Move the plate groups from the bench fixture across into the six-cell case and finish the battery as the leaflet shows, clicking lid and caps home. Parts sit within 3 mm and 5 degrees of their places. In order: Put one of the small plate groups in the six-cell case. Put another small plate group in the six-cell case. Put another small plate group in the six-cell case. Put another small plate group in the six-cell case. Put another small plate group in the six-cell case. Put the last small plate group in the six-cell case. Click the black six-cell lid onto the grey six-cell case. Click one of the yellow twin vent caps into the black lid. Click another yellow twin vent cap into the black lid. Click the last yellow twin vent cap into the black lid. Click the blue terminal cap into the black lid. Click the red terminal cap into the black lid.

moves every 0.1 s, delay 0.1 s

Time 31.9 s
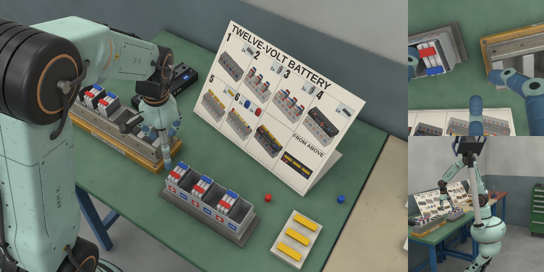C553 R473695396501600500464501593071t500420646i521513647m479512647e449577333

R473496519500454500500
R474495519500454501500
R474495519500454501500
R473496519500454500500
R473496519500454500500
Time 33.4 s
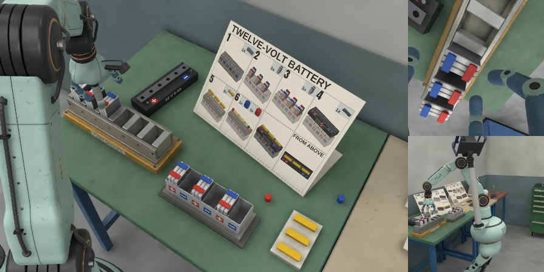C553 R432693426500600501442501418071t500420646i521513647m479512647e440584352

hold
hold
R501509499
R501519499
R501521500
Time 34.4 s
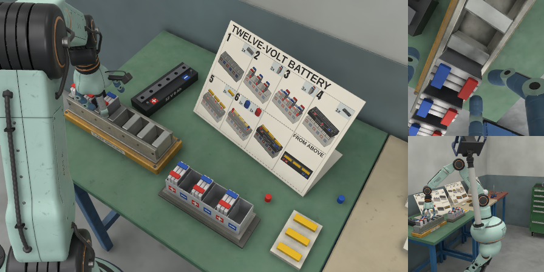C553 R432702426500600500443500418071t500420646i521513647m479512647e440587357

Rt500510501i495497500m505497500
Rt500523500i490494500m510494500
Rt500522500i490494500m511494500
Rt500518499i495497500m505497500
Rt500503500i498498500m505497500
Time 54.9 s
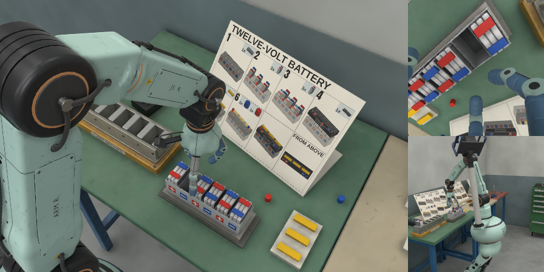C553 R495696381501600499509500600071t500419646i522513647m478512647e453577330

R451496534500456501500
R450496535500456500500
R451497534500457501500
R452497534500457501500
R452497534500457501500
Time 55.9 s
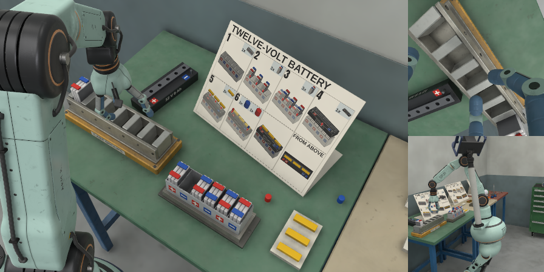C553 R443691418502600500400502503071t500419646i522513647m478512647e443581346

R451497534500457501500
R451500534500457501500
R454503533500459501500
R458505530500463501500
R467507523501471501500
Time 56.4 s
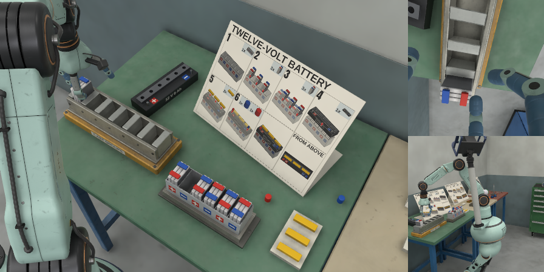C553 R420691435501600500423501437071t500419646i522513647m478512647e436587358

R477507516501479501500
R487504510501488501500
hold
R499501501500499500500
R500500500
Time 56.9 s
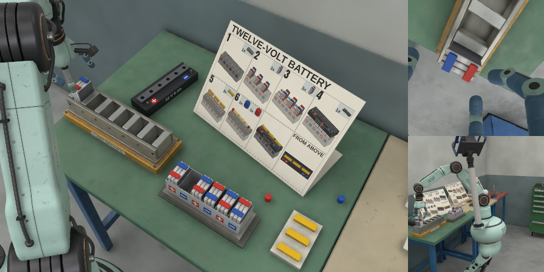C553 R411693441500600500443500418071t500419646i522513647m478512647e431593365

hold
R500505500
R500515499500501500500
R500521499
R500521500
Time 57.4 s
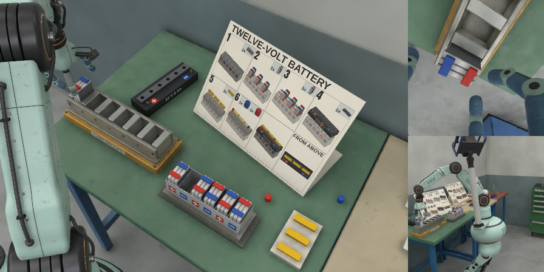C553 R411699441500600500442500418071t500419646i522513647m478512647e431594367

R500515500
hold
hold
hold
Rt500521501i489494500m510494500
Rt500525501
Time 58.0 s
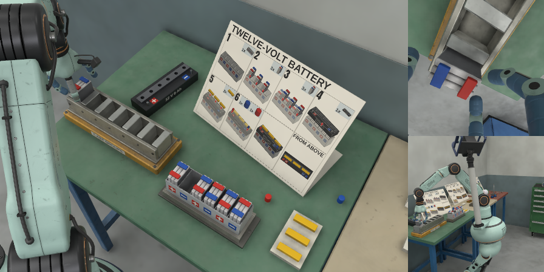C553 R411702441500600500442500418070t500420646i521512647m479512647e430595368

Rt500522500i489494499m511494500
Rt500515499i494496499m505497499
Rt500507500i494495497m506496497
Rt500517499i483488488m516488488
Rt500527497i474482478m526482479
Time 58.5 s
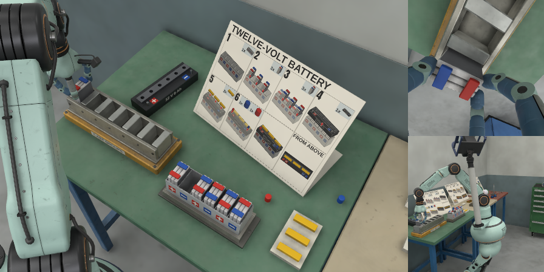C553 R411702441500600500442500418042t500441646i511508647m489509647e430596368

Rt500532495i475481478m524482479
Ri480482482m520483482
Rt500531496i481482483m519482483
Ri481481483
R500498500
Ri482480483m518481483
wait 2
R500486499
R500472499i483480483m517480484
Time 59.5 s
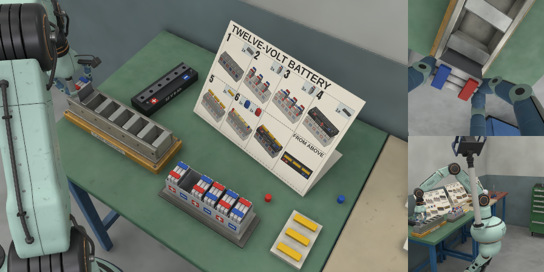C553 R411702441500600500442500418035t500441646i505507644m494507644e430595368

R500458499500500501500
R502452497500503501500
R512460489500517500500t500531496i484480484m516480484
R523474481500532500500i478484480m522484481
R530488476500540500500
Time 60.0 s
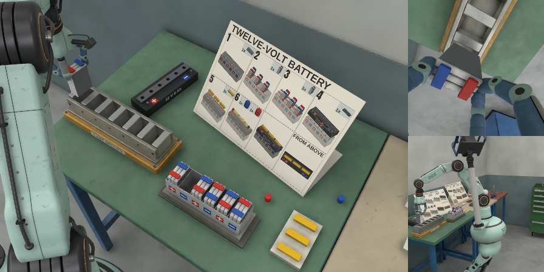C553 R414682437499600500429500430035t500441646i505507644m494507644e434587357

R534495474500544500500
R536499474500545500500
R537500475499546500500
R539500475499545499500
R542500474500546499500
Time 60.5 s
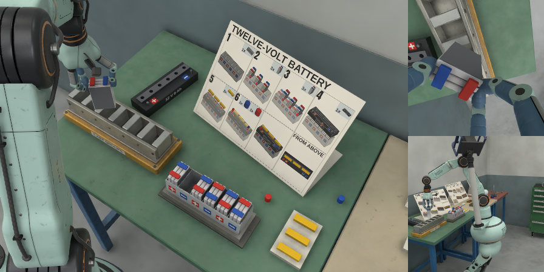C553 R431681425499600500400499497035t500442646i505507644m494507644e441581346

R542499474500545499500
R544499474499545499500
R546500473499545499500
R547500471500545499500
R549499469500546499500
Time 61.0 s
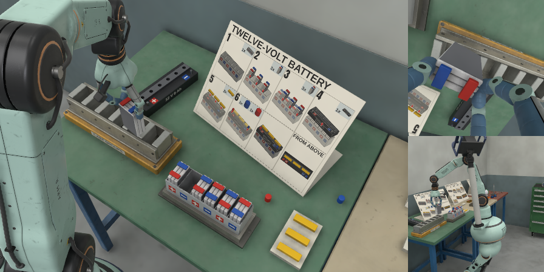C553 R457681408499600501441499581035t500442646i505507644m495507644e446576331

R548499468499545500500
R550500466499546500500
R549500465499545499500
R548501464499542499500
R545502464499538499500
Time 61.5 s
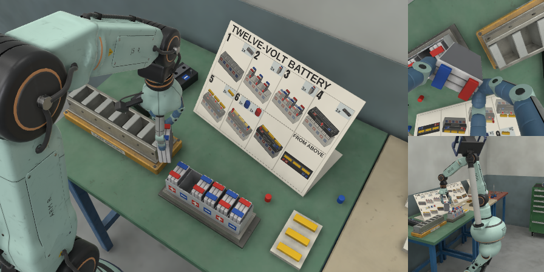C553 R484682390499600501522499597035t500442646i505507644m495507644e447575324

R535502471499528499500
R523502480499518499500
R512500491499509499500
R504499498
hold
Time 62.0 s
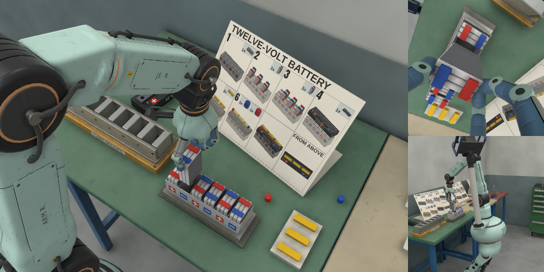C553 R497683379500600501557499582035t500442646i505507644m495507644e448575323

R499499500499499500500
R500500500
R500507500498500501500
R500515501497500501500
R500518501
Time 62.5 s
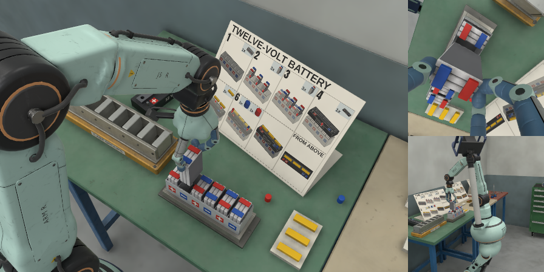C553 R497686379500600499557501582035t500442646i505507644m495507644e450576325

R500517501498500501500
R500520500
R500525500
R500529500
R500531500
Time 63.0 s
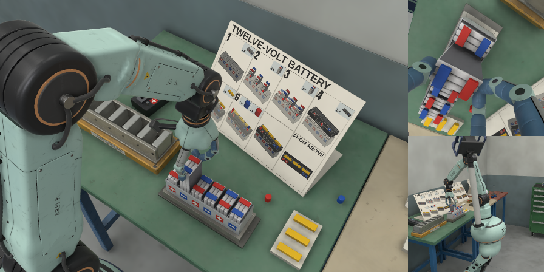C553 R497699379499600497557503582035t500442646i505507644m495507644e456579333

R500526500
R500519500
R499510499
hold
hold
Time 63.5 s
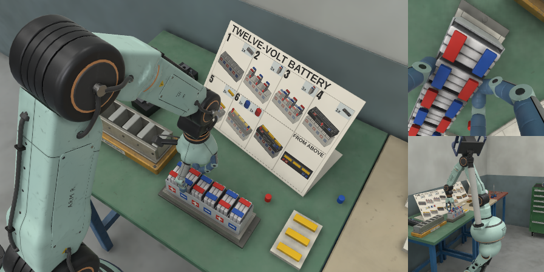C553 R497710379499600497557503582035t500442646i505507644m495507644e460581338

hold
R500501500500500500500t500491500i510501501m490502501
Rt500489499
Rt500487499i511502502m489502502
R500499500t500490499i513502503m487503503
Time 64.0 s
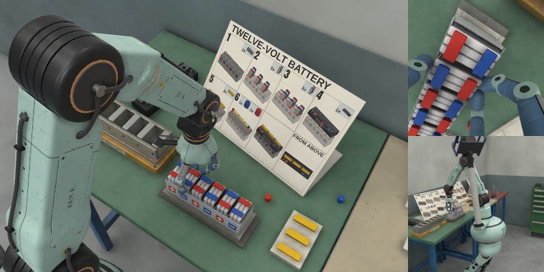C553 R497710379499600497557503582046t500433646i510508644m489508644e461581338

Ri515502504m485503504
Rt500496501i516502504m484504504
Rt500496500i515505503m485506503
Rt500496500i513509503m488509503
R499503500t500494499i510512503m502503500
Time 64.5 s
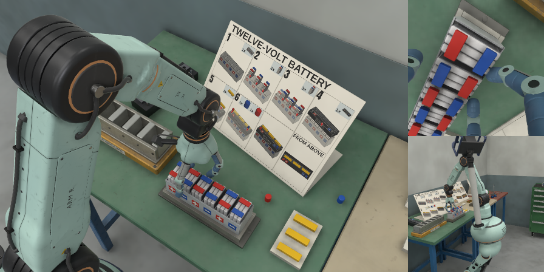C553 R497709379499600497557503582077t500423646i525510646m468515649e460581337

Ri505515503m509498498
Rt500495499i500514503m510496498
Ri496510502m507497499
Rt500500501i494495499m504499499
Rt500502501i495490497m502499499
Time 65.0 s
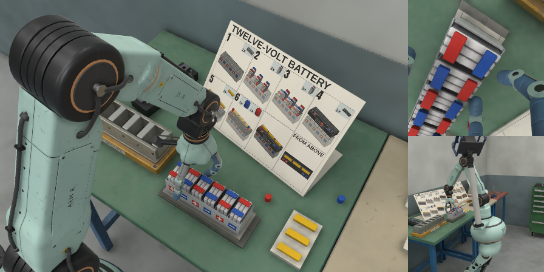C553 R497710379499600497557503582080t500416644i525524649m477513647e461581338

R501500500i498491498
R501501500t500502501i499495499
hold
hold
hold
R500488500t500522501i529516500m470517501
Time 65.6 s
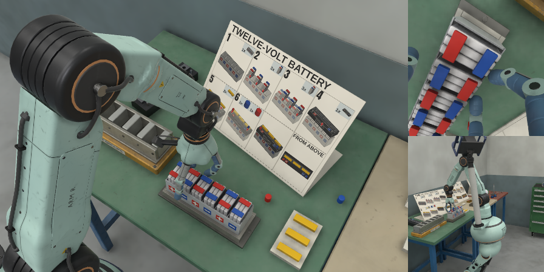C553 R497710379499600497557503582071t500419646i522513647m479512646e461581338

R499474501501499500500t500509500i540522499m460523500
R497463507502496499500t500498499i539522499m461523499
R494459517501492499500m478513498
R489468535500485500500
R484483551500478501500
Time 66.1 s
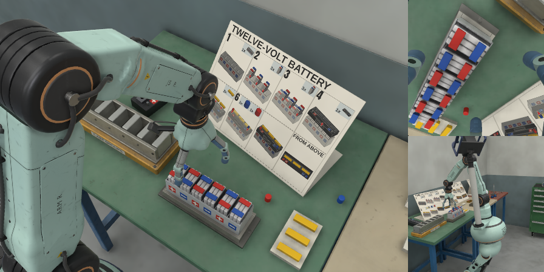C553 R495694384501600499549501587134t500423646i565537647m436537647e454578332

R482495558500475501500
R481500560500474500500t500501500
R481501559501473500500
R480501560501473500500
R481501560501473500500
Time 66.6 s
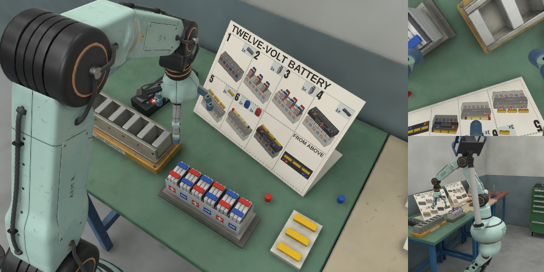C553 R486691416501600499503501600136t500424646i566538647m435538647e456585350

R481501560501473501500
R481501558501474501500
R480501560501473500500
R481502559501474500500
R481506558501475500500
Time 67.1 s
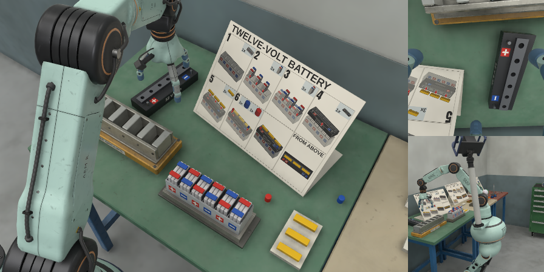C553 R476691448501600499454501589136t500424646i566538647m435538647e456601372

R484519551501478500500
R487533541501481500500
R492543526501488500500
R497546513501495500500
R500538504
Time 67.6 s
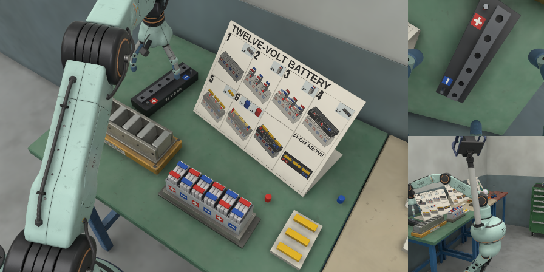C553 R469704469501600499428501570136t500424646i566538647m435538647e454620387

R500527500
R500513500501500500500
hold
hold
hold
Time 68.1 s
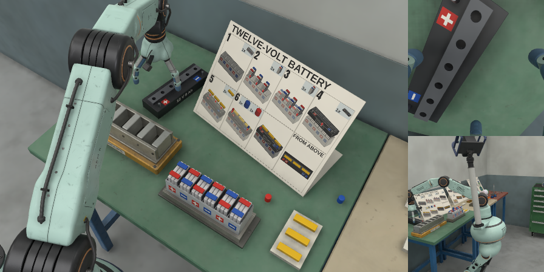C553 R469716470501600500427501569136t500424646i566538647m435538647e454625390

R500498499
R500490499
R502482500
R509478499
R516479498
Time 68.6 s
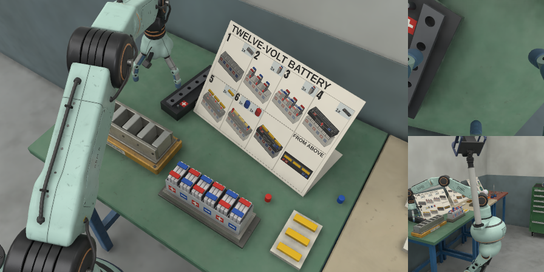C553 R469711470501600500427501569136t500424646i566538647m435538647e455622388

R521487498500501501500
R520499497
R517513498500501500500
R515523499
R508524500
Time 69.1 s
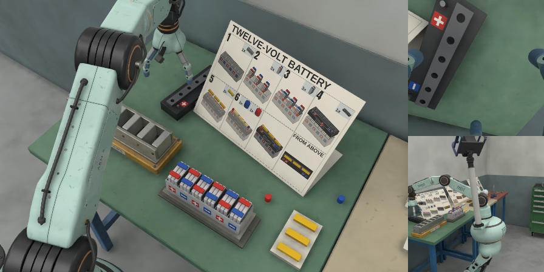C553 R479710469500600500428500570136t500424646i566538647m435538647e460624388

R503519500
R500509500
R500504499
hold
hold
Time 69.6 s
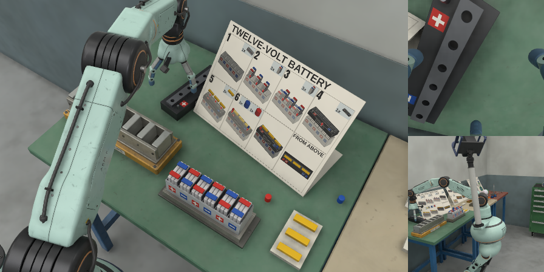C553 R481716469500600500428500570136t500424646i566538647m435538647e460626389

R500488500t500506500i496498499m504498499
R500474500t500512500i490495499m510494499
R500461500t500511500i490495500m510494500
R501452499501501499500t500508500i490494500m510494500
R505448494502505498500t500505500i489493500m511494500
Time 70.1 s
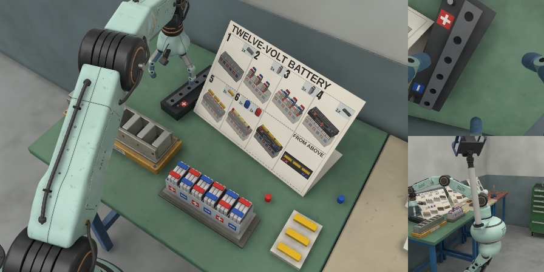C553 R481704469500600500429500570114t500435646i556533646m444532647e459620386

R511448489503509497500t500504500i490494500m510494500
R521454481504517497500t500506500i496497500m504497500
R531462473505524497500t500507500i496498500m503498500
R538470466505530498500t500508500m502499500
R541478463506533499500t500503500i490495499m510495499
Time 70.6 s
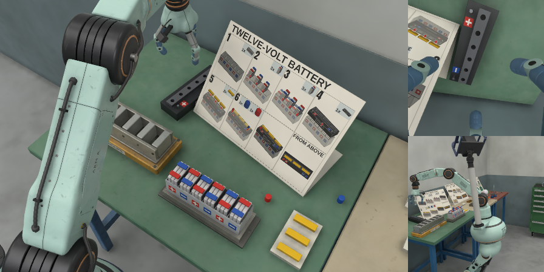C553 R492679459507599507453497588091t500445647i546526646m454526647e461602371

R543481462507534500500t500501500i499499500m501499500
R543481461507534500500i499499500m502499500
R543481462507534500500t500502500i503502501m497502501
R544481462508534501500
R544481461507534503500m498501500
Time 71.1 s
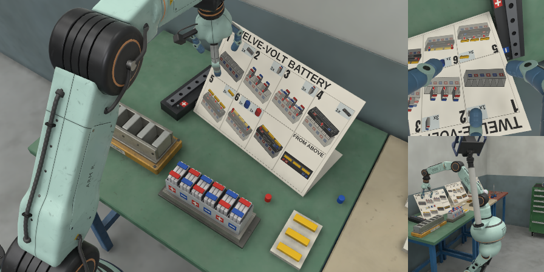C553 R513669440513598513510485598084t500447647i542524646m458524647e464592357

R544481461506534504500i501500500
R544482465505533504500
R544483473505530504500
R539491496502518503500
R534499519
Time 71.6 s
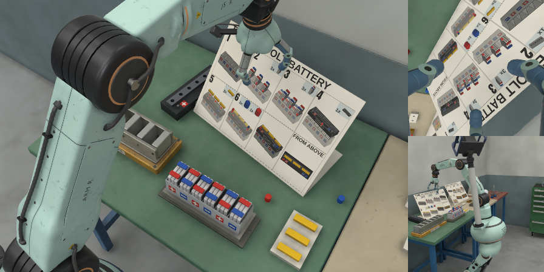C553 R539658421516597516568477569086t500449647i544525647m456525647e473590348

R531504530
R529503531
R523502524
R516502517
R509501509
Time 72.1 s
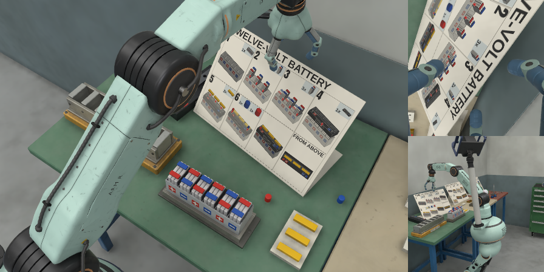C553 R554659434515598515570479568086t500449647i544525647m456525647e487609362

R503501504501500499500
hold
R499500500
hold
R500501500
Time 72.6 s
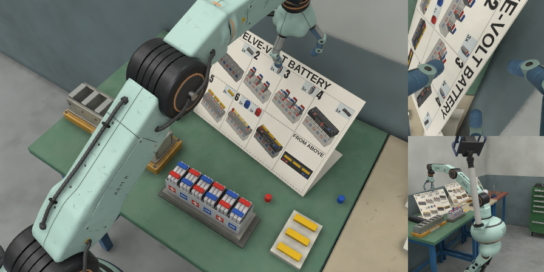C553 R556660436516597516570478568086t500449647i544525647m456525647e487610363

R500506501
R500512502
R500517503
R501517503
R501515502
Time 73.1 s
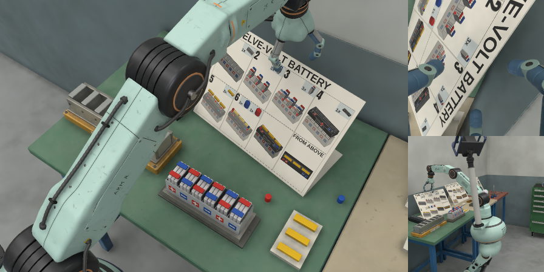C553 R556664436516597516570478568086t500449647i544525647m456525647e487610363

R500513502500499500500
R499508501
hold
hold
Rt500506500i495497500m505497500
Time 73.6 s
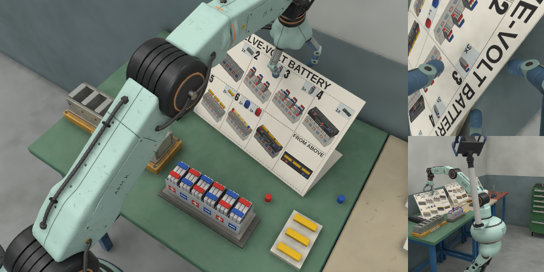C553 R556670437516597516569478569086t500449647i544525647m456525647e487611363

Rt500512500i490494500m510494500
Rt500512500i490494500m510494500
Rt500512500i489494500m510494500
Rt500512500i489494500m511494500
Rt500512500i489494500m511494500
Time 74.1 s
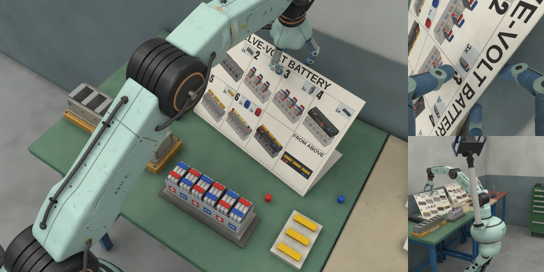C553 R556670437516597516569478569053t500466647i530517647m469517647e487611363

Rt500512500i489494500m511494500
Rt500512500i489493500m511494500
Rt500512500i488493500m511494500
Rt500512500i488493500m511494500
Rt500503499i495497498m504498499
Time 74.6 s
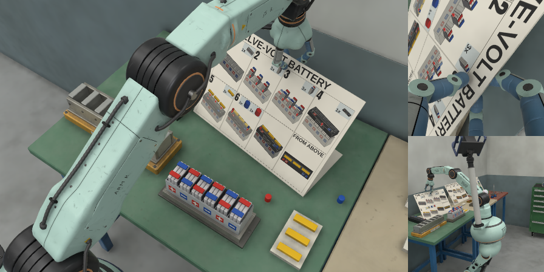C553 R556670437516597516569478569018t500484647i514509648m485509647e487611363

Rt500505497i493495495m506496496
hold
Rt500509497i492494496m507494496
hold
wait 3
R508499494
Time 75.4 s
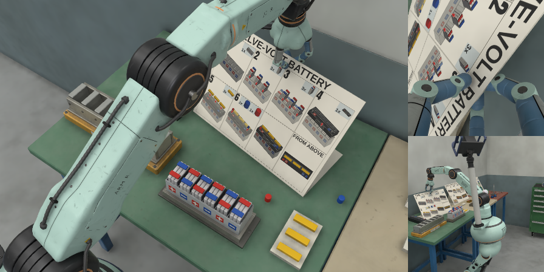C553 R556670437515598515569478569011t500485647i509508646m489508645e487611364

R516499488500500499500
R522500483
R523501482
R520500484
R514499488
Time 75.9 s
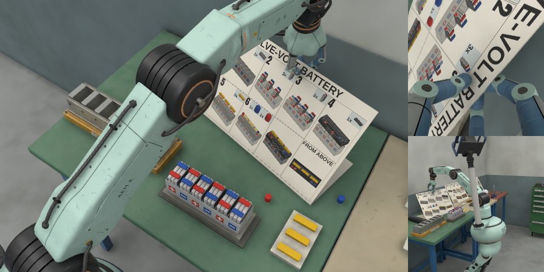C553 R565670429516598515569478569010t500485647i508509646m490507645e492613361

R508500493
hold
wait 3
Rt500507497i496494497m504496498
Rt500500499i502498499m498500500
Rt500488500i514504501m487506501
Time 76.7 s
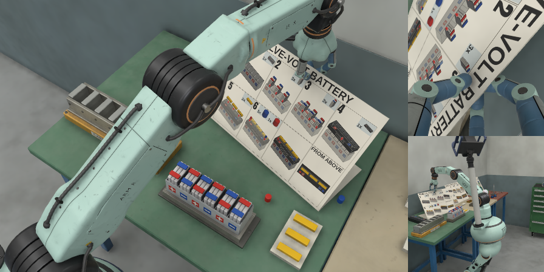C553 R568670427516598515569478569011t500485647i509510645m490508645e493613360

Rt500485499i521509501m480510501
Rt500481500i522508501m481510501
Ri513506500m489506501
Ri505502500
hold
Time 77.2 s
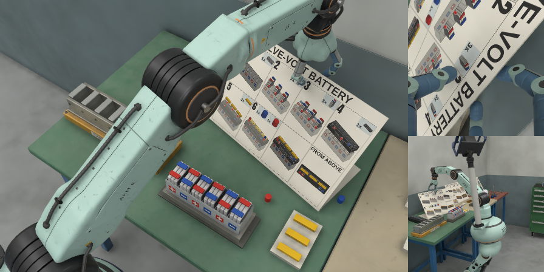C553 R568670427516597515569478569056t500464647i531518646m469518647e493613360

R500498500
R500490500
R499482499
R496477496
R491478491
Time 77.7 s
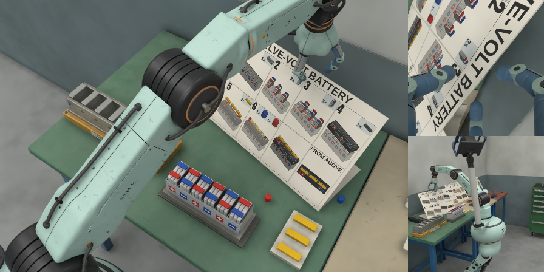C553 R567663426516597515569478569056t500463647i531518646m469518647e493612359

R482485482
R474493473
R470497470
R472498472
R479499479
